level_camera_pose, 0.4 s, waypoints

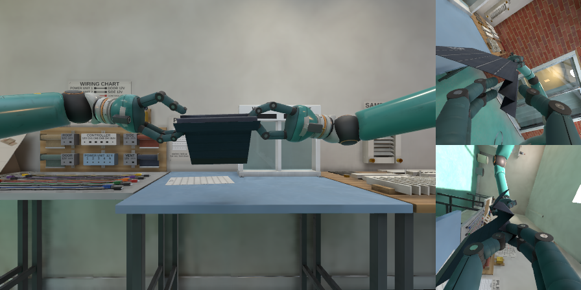R 85 -64 406, -99 -12 -1, 12 -96 -27, 0, tips 0 -2 144, 12 4 145, -12 3 146. L -92 -58 395, 99 12 6, 14 -85 -50, 35, tips 0 26 146, 12 -25 147, -12 -26 147. Base. Head 0 0. Camera 982, 0 0 100, 100 0 0
R521484351401488499512404473000t500500500i500500500m500500500 L477485349599512506514415450035t500500500i500500500m500500500 B500500500 E500500

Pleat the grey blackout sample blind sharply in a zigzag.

R521484351401488499512404473001t500519488i500487493m500482491 L472486350599512505512411456032t500499500i500501500m500502500
